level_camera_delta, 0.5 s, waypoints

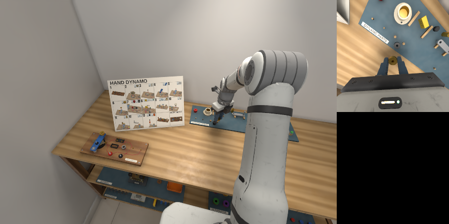R 282 631 584, 0 100 0, 87 0 49, 25. Base. Camera 730, 0 71 71, 100 0 0

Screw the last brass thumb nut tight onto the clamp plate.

R370494468500428500476
